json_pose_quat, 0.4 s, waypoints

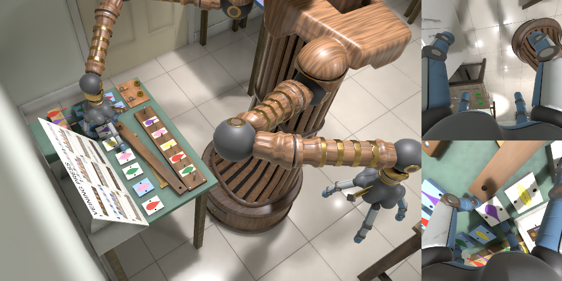R 703 -227 20, 0 0 -100, 97 23 0, 67, tips 0 -43 179, 146 0 157, 0 43 179, -146 0 157. L 148 626 345, 0 0 -100, 68 -74 0, 195, tips 0 110 179, 110 0 179, 0 -110 179, -110 0 179. Camera 831 803 1383, -31 -47 -83, -88 48 6
{"right": {"position": [0.703, -0.227, 0.020], "rotation": [0.001, 0.621, 0.784, -0.001], "gripper": 0.067, "thumb": [0.000, -0.043, 0.179], "index": [0.146, 0.000, 0.157], "middle": [0.000, 0.043, 0.179], "ring": [-0.146, 0.000, 0.157]}, "left": {"position": [0.148, 0.626, 0.345], "rotation": [0.000, -0.931, -0.364, 0.000], "gripper": 0.195, "thumb": [0.000, 0.110, 0.179], "index": [0.110, 0.000, 0.179], "middle": [0.000, -0.110, 0.179], "ring": [-0.110, 0.000, 0.179]}}

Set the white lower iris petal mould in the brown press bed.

{"right": {"position": [0.703, -0.227, 0.033], "gripper": 0.051, "thumb": [0.000, -0.041, 0.178], "index": [0.138, 0.000, 0.164], "middle": [0.000, 0.038, 0.177], "ring": [-0.138, 0.000, 0.164]}}
